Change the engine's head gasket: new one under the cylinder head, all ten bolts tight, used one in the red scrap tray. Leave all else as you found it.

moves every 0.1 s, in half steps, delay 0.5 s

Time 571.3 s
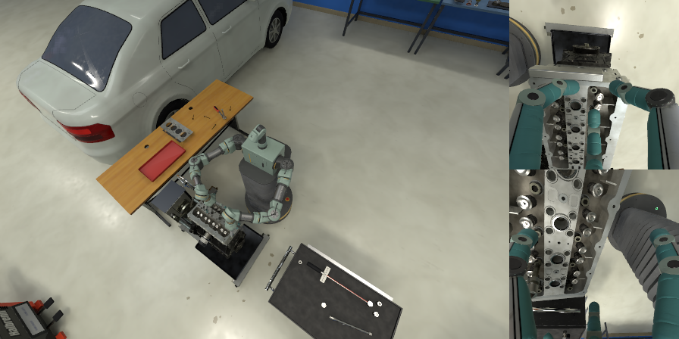C559 R391877396514599506575486564142t500418646i571541647m429541647e360827462 L427875347493598484496484401044t500530646i526485646m474485647e497838363

R499500474
R511496475
R539496474
R557496472
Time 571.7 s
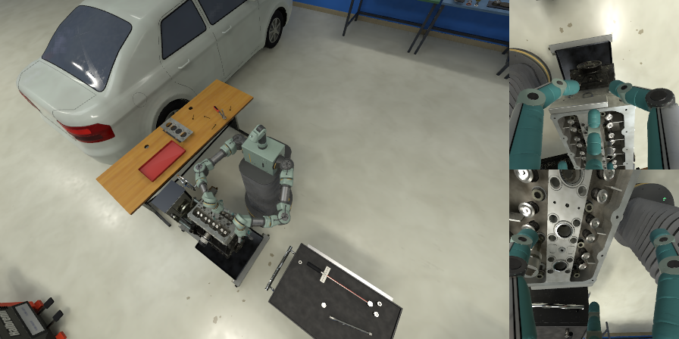C559 R404880384514599506575486564142t500418646i571541647m429541647e370829448 L443873336492598484476482405044t500530646i526485646m474485647e511841359

R561498471
R564498479
R563500491t500509504 L502496504
R525500511t500512506
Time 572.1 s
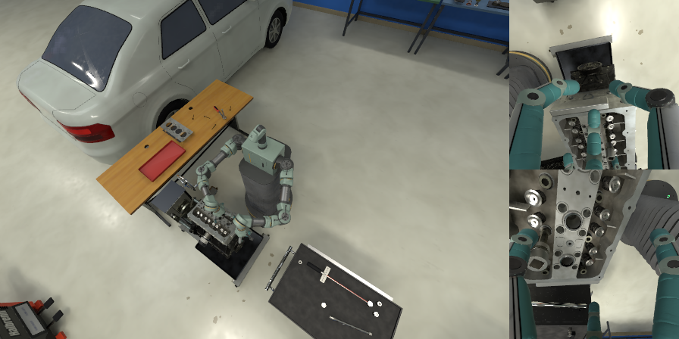C559 R406881379514599505575486564142t500418646i571541647m429541647e375830443 L443873336493598483475482405044t500530646i526485646m474485647e512841359

R479496526t500507503
R445496534t500501500
R437496535t500498499
R430496527t500493497
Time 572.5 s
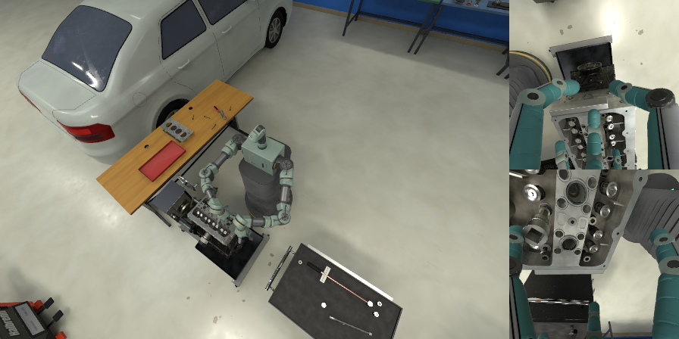C559 R416881374514599505576486564142t500410643i571541647m429541647e382830437 L443873336493598483475482405044t500530646i526485646m474485647e512841359

R429496515t500485495
R467498495t500480494
R522500480t500491497
R557498472t500501500
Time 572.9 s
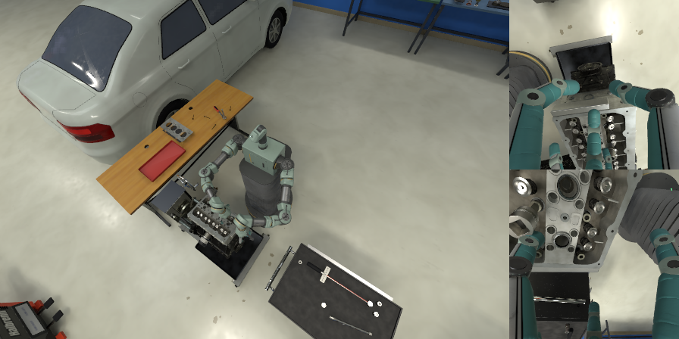C559 R416881377515599505574486566142t500427650i571541647m429541647e380830439 L444873336492598483476482405044t500530646i526485646m474485647e512841359

R563496471
R562496481t500504502
R560498494t500508504
R521500512t500511505
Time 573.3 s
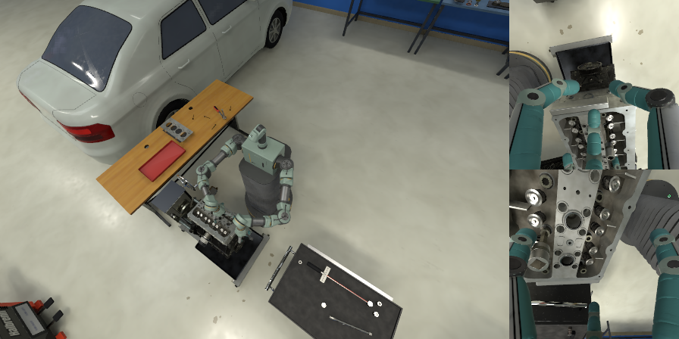C559 R407881378515599505575485564142t500414645i571541647m429541647e376830442 L443873336493598483475482405044t500530646i526485646m474485647e512841359

R476498525t500505502
R445498534t500501500
R439496535t500498499
R432496527
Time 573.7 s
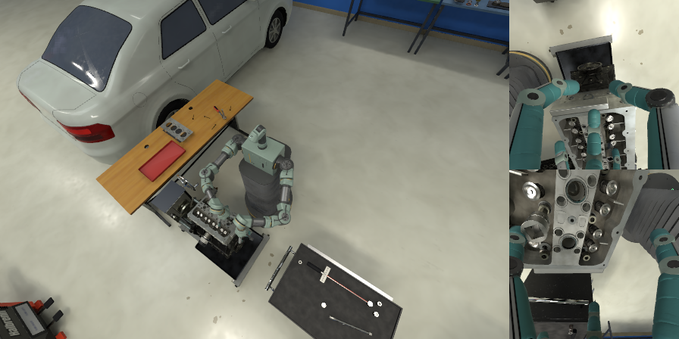C559 R416881374514599505575486564142t500412644i571541647m429541647e382830437 L443873336492598483475482405044t500530646i526485646m474485647e512841359

R431496515t500487496
R467498495t500483494
R520498482t500493497
R557498472t500501500
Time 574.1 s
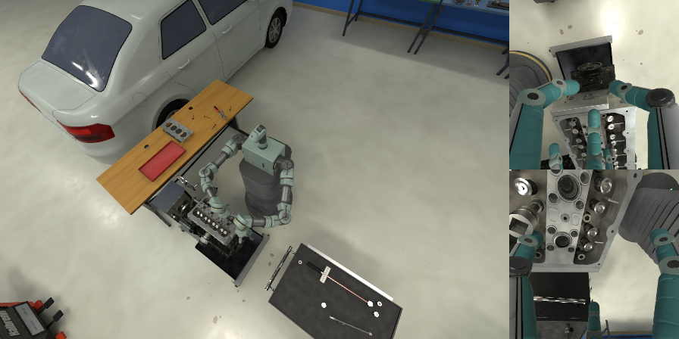C559 R415881377515599505574486566142t500426649i571541647m429541647e380830439 L444873336492598483476482405044t500530646i526485646m474485647e512841359

R565494471
R562498481
R560500494t500508504
R521500512t500510505
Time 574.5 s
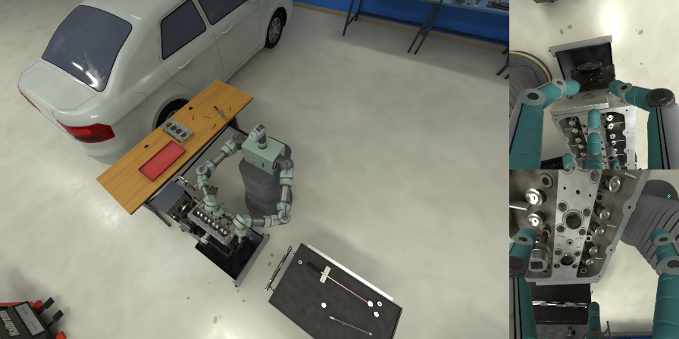C559 R406881379514599505575486564142t500416646i571541647m429541647e375830443 L443873336493598483475482405044t500530646i526485646m474485647e512841359

R476498525t500505502
R445496532t500501500
R439496535t500498499
R431496529
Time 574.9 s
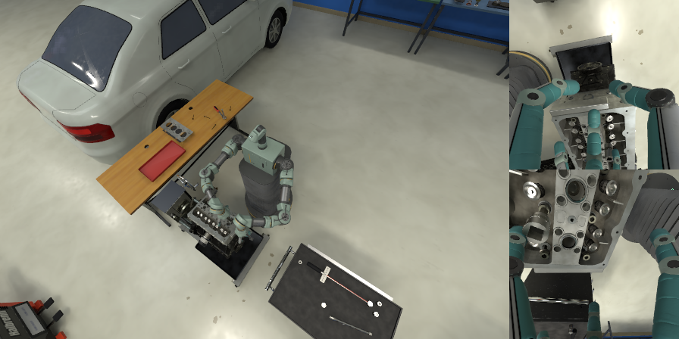C559 R416881374514599505575486564142t500412644i571541647m429541647e382830437 L443873336493598483475482405044t500530646i526485646m474485647e512841359

R425496518t500486495
R442498504t500481493
Rt500491496
Rt500499500
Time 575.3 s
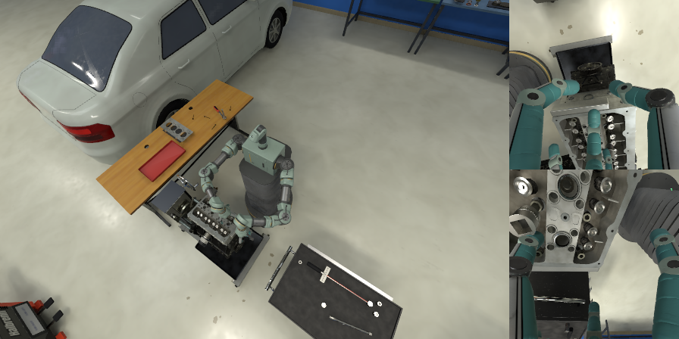C559 R415881377515599505574486566142t500427650i571541647m429541647e380830439 L444873336492598483476482405044t500530646i526485646m474485647e512841359

Rt500503502
hold
hold
Rt500501500
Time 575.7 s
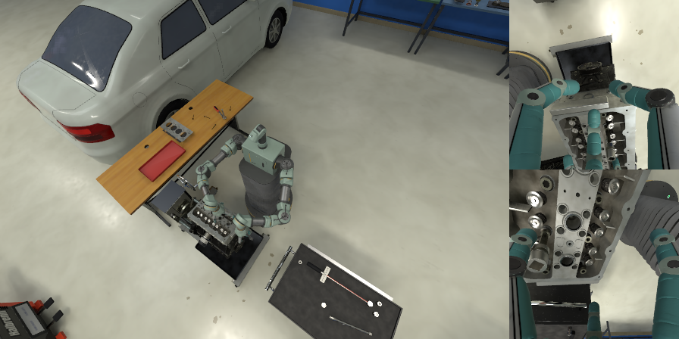C559 R404881380514599505575486564142t500415645i571541647m429541647e375830444 L443873336493598483475482405044t500530646i526485646m474485647e512841359

R496498502 L496498502
R496498504 L496498504
hold
hold
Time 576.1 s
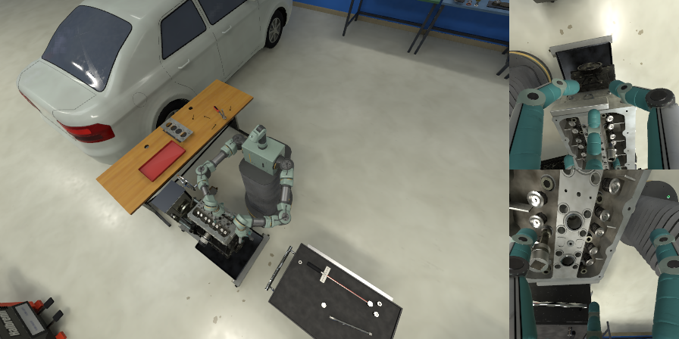C559 R405880380514599505575486564142t500417647i571541647m429541647e375830444 L444873336492598483475482405044t500530646i526485646m474485647e512841359

hold
L500496502
R500498502
R514498497
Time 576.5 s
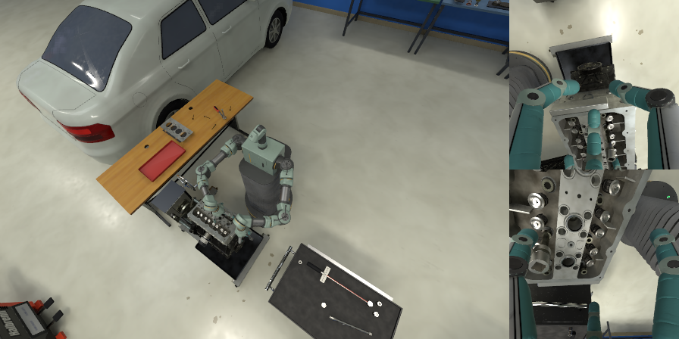C559 R404881380514599505575486564142t500418647i571541647m429541647e374830444 L443873336493598483475482405044t500530646i526485646m474485647e512841359

R537500488
R556500478
R561498471
R560498476
R569500485t500505502
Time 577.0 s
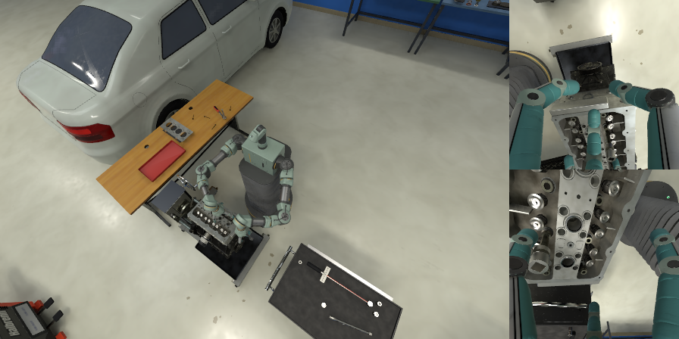C559 R404881380514599505575486564142t500418647i571541647m429541647e374830444 L443873336493598483475482405044t500530646i526485646m474485647e512841359

R550500501t500511505
R506500517t500513506
R461496530t500505502
R439496536t500499500
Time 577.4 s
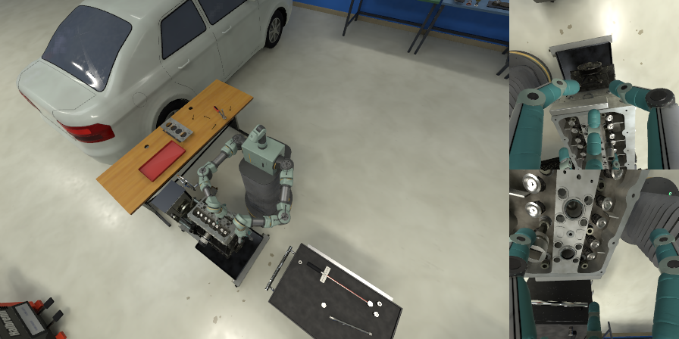C559 R410881377513599505576486563142t500413645i571541647m429541647e379830440 L443873336493598483475482405044t500530646i526485646m474485647e512841359

R435496533
R426496522t500490496
R446496504t500483494
R494498485t500484493
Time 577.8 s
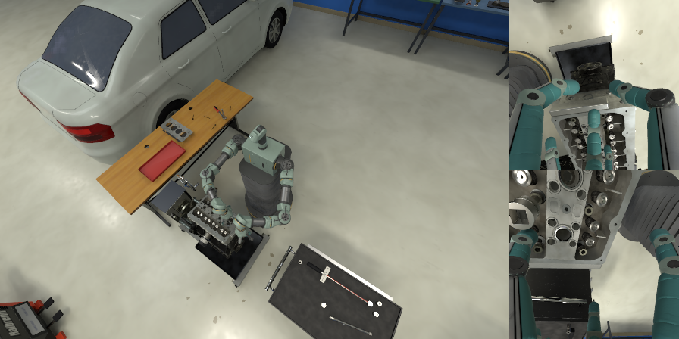C559 R419881375513599505575486564142t500419647i571541647m429541647e383830437 L444873336492598483476482405044t500530646i526485646m474485647e512841359

R542498476t500497499
R561496471t500502501
R564496477t500504502
R565498487
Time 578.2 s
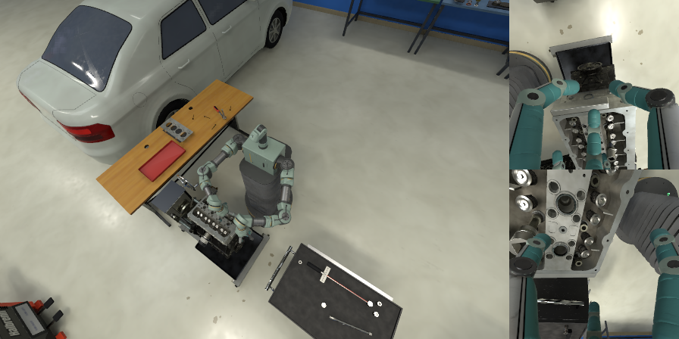C559 R410881380514599505575486565141t500428651i571541647m429541647e376830443 L444873337492598483475482405044t500530646i526485646m474485647e512841359

R545500503t500510504
R498500518t500510504
R457498529t500502501
R441498534t500499500
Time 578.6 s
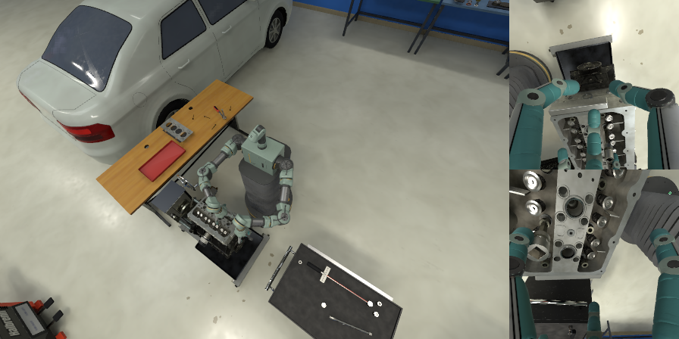C559 R411881376514599505576486564142t500412644i571541647m429541647e379830440 L443873336493598483475482405044t500530646i526485646m474485647e512841359

R437498533t500497499
R428498524t500491497
R444496506t500485495
R495498486t500486495
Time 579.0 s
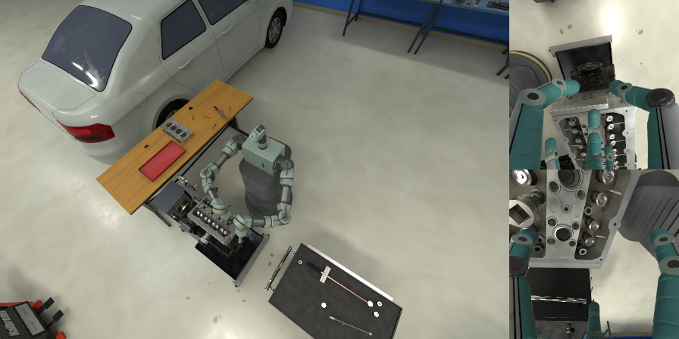C559 R419881375514599505575486564142t500419647i571541647m429541647e383830437 L444873336492598483475482405044t500530646i526485646m474485647e512841359

R542498476t500498499
R563496471t500502501
R564496475t500503501
R567498487t500506502
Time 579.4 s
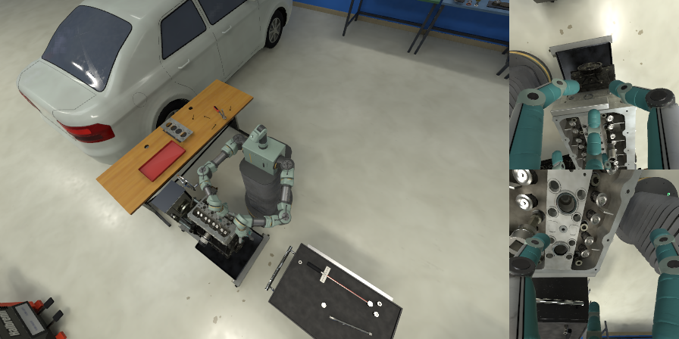C559 R410881380514599505575486565142t500427650i571541647m429541647e376830443 L444873337492598483476482405044t500530646i526485646m474485647e512841359

R545500503t500510504
R498498518t500510504
R457496529t500502501
R441496534t500499500
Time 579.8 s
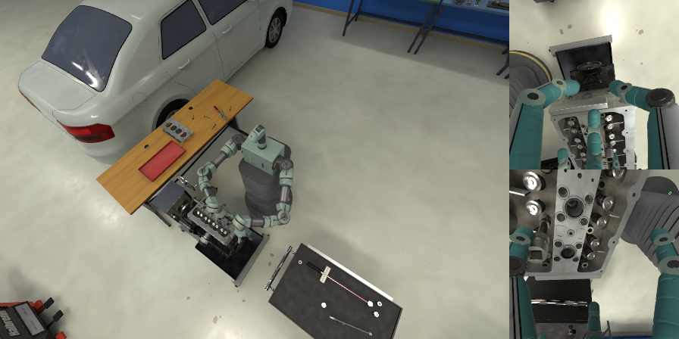C559 R411881376514599505576486564142t500413645i571541647m429541647e379830440 L443873336493598483475482405044t500530646i526485646m474485647e512841359

R437498533
R426498524t500490496
R444498506t500483494
R491498487t500482493
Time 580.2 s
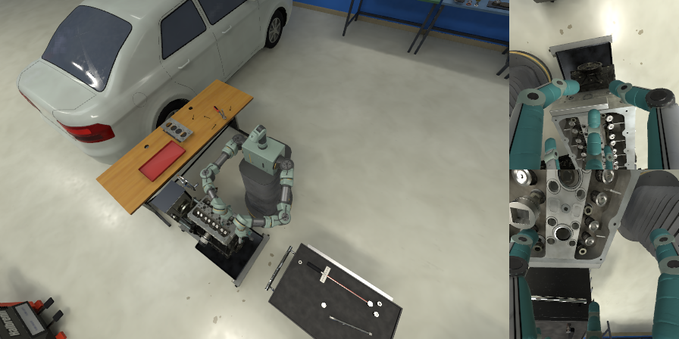C559 R419881375514599505575486564142t500419647i571541647m429541647e383830437 L444873336492598483475482405044t500530646i526485646m474485647e512841359

R542498476t500497499
R563496471t500502501
R564496475t500504502
R567498487t500507503
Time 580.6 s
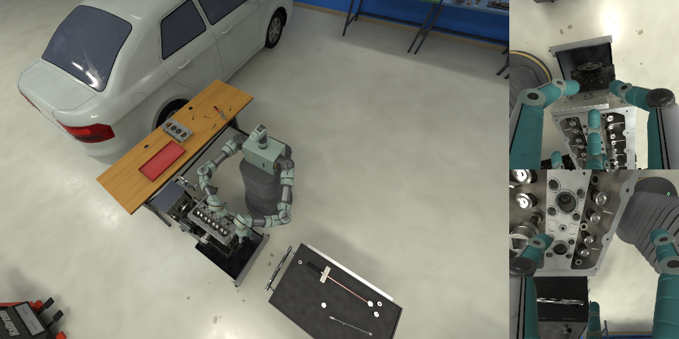C559 R408880380514599505575486565142t500423649i571541647m429541647e375830444 L444873337492598483475482405044t500530646i526485646m474485647e511841359

R545500503t500512505
R500500518t500512505
R457498529t500503501
R441498534t500499500
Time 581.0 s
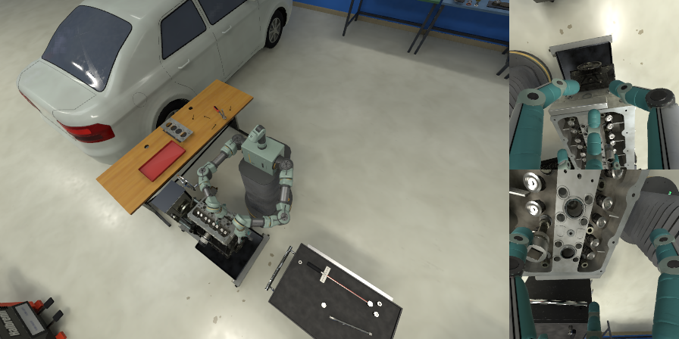C559 R412880376514599505576486564142t500410643i571541647m429541647e381829438 L443873336493598483475482405044t500530646i526485646m474485647e512841359

R437498533t500496499
R428496524t500489496
R444496506t500483494
R493498487t500483494
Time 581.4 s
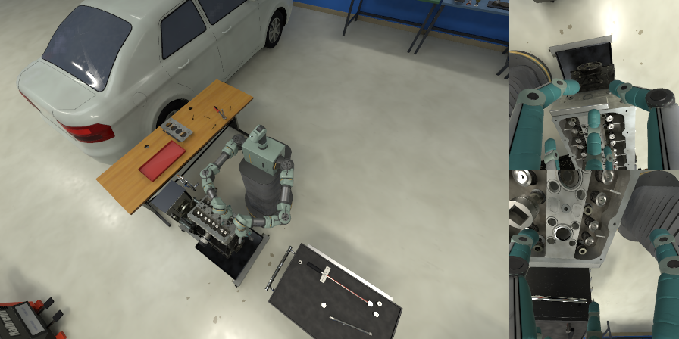C559 R419881375513599505575486564142t500420647i571541647m429541647e383829437 L444873336492598483475482405044t500530646i526485646m474485647e512841359

R542498476t500497499
R563496469t500503501
R564496475
R565498487
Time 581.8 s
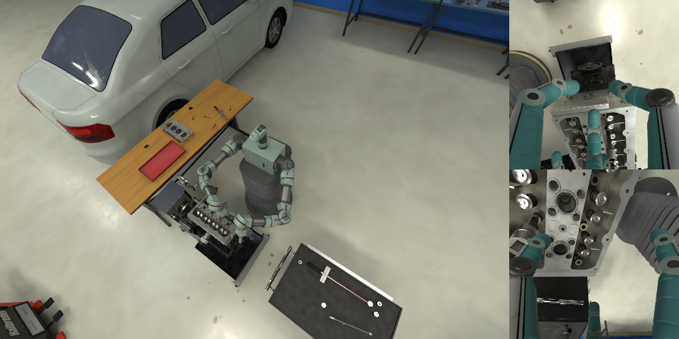C559 R410880380514599505575486565141t500429650i571541647m429541647e376830443 L444873337492598483476482405044t500530646i526485646m474485647e512841359

R545500503t500510504
R498500518t500509504
R457498529t500502501
R439498535t500499500
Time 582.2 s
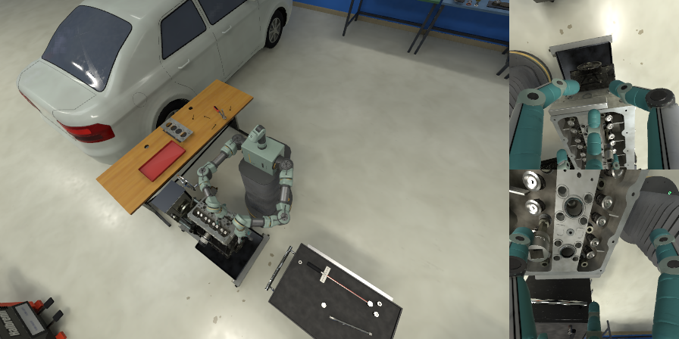C559 R411880376514599505576486564142t500412644i571541647m429541647e379829440 L443873336493598483475482405044t500530646i526485646m474485647e512841359

R437496533t500497499
R428496524t500491497
R433496511t500485495
R460496502t500487495
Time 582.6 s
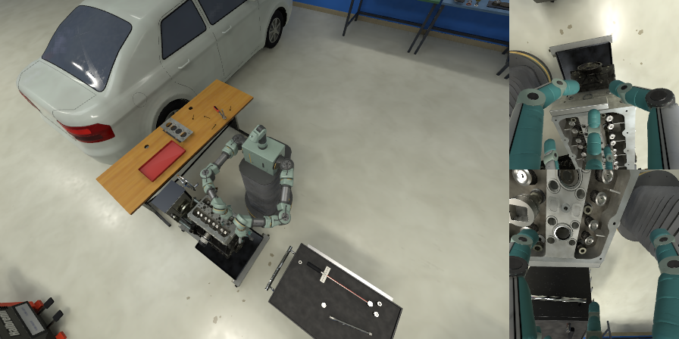C559 R419880375514599505575486564142t500420647i571541647m429541647e383829437 L444873336492598483475482405044t500530646i526485646m474485647e512841359

Rt500498499
Rt500502501
Rt500503501
R502496504
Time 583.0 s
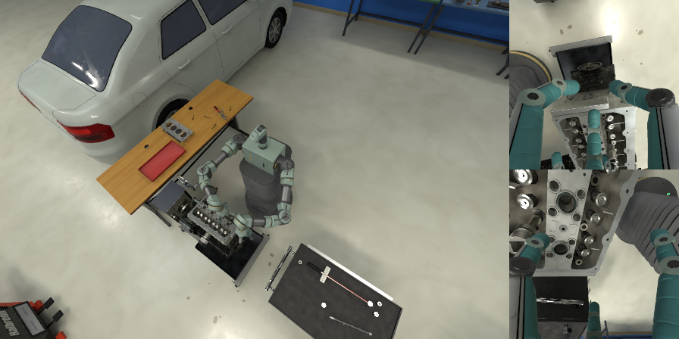C559 R410880380514599505575486565142t500426650i571541647m429541647e376830443 L444873336492598483476482405044t500530646i526485646m474485647e512841359

R514498497
R535498488
R556498478
R561498471
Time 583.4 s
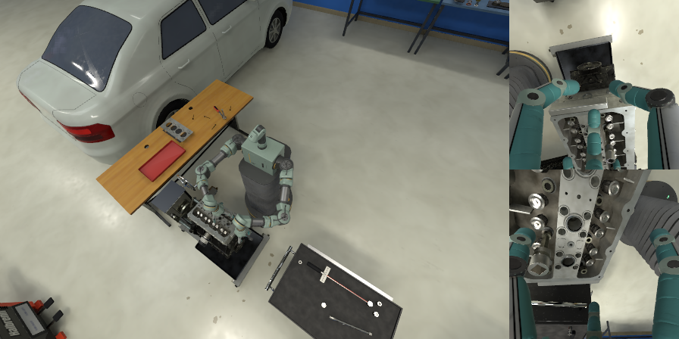C559 R404880380514599505575486564142t500416646i571541647m429541647e374830444 L443873336493598483475482405044t500530646i526485646m474485647e512841359

R562498475
R569500483t500505502
R548500501t500510505
R504500518t500511505
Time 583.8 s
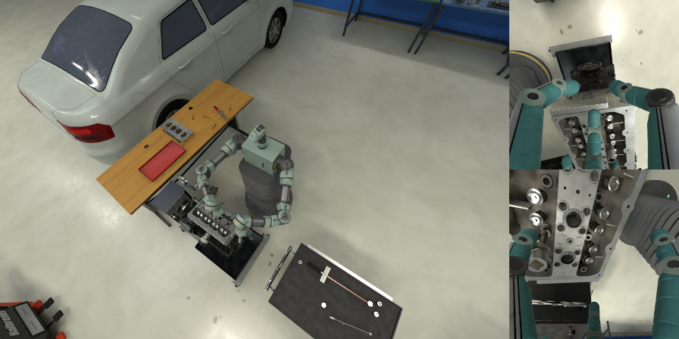C559 R408880379514599505575486564142t500418647i571541647m429541647e377829441 L443873336493598483475482405044t500530646i526485646m474485647e512841359

R459496530t500503501
R439496536t500499499
R437496533
R428496522t500491497
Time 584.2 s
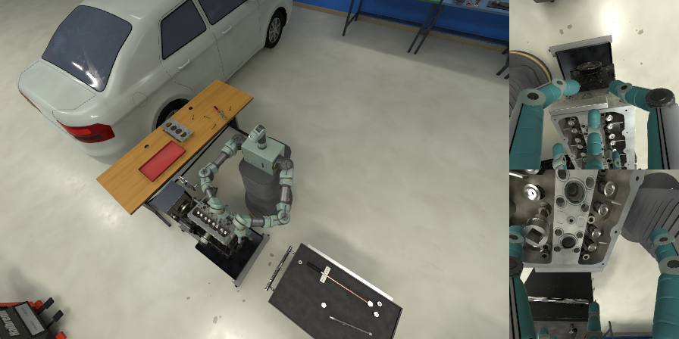C559 R416880374514599505576486564142t500410643i571541647m429541647e383829437 L443873336493598483475482405044t500530646i526485646m474485647e512841359

R448498503t500484495
R495498486t500483494
R542500476t500497499
R561496471t500502501
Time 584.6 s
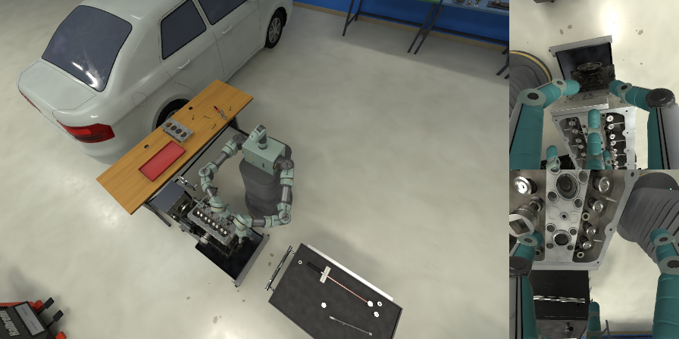C559 R416880378515599505574486565142t500426649i571541647m429541647e379829439 L444873336492598483476482405044t500530646i526485646m474485647e512841359

R562496475
R569498487t500508503
R547498503t500513505
R500498520t500513505
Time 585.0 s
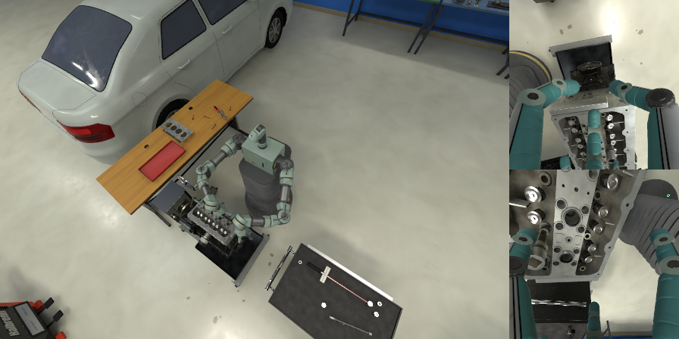C559 R407880379514599505575486564142t500415646i571541647m429541647e376830443 L442873336493598483475482405044t500530646i526485646m474485647e511841359

R457496529t500503501
R439496535t500498500
R437498531
R428498522t500489497
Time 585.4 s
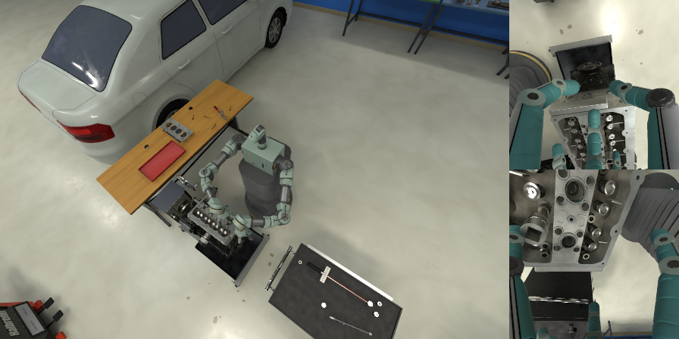C559 R416880374514599505576486564142t500410643i571541647m429541647e383829437 L443873336493598483475482405044t500530646i526485646m474485647e512841359

R446498504t500483494
R493498487t500482493
R542498476t500497498
R563496471t500502501
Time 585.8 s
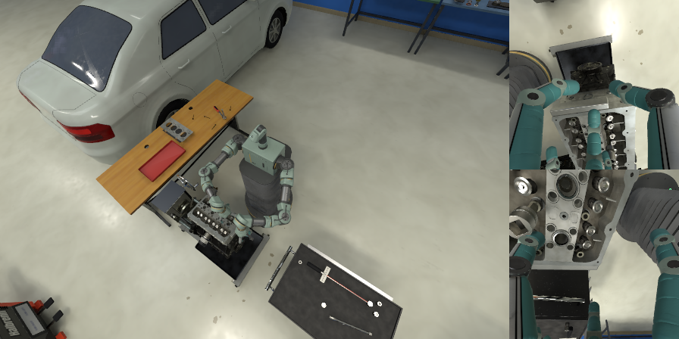C559 R416879378515599505574486565142t500428650i571541647m429541647e379829439 L444873336492598483476482405044t500530646i526485646m474485647e512841359

R564496477t500504502
R567498487t500507503
R545500503t500512505
R500500518t500511504
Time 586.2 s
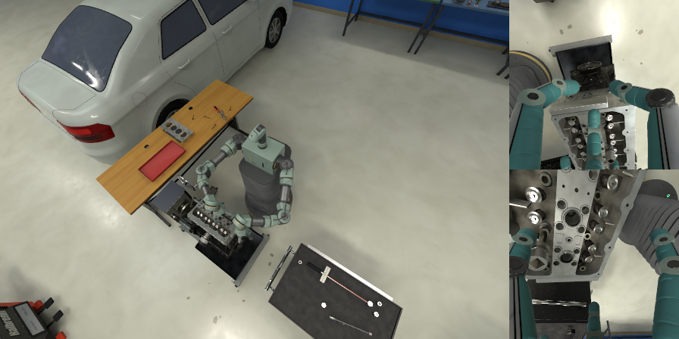C559 R408880379515599505575485564142t500414645i571541647m429541647e377829441 L442873336493598483475482405044t500530646i526485646m474485647e512841359

R457498529t500502501
R439498535t500498500
R439496533t500496499
R430496521t500491497
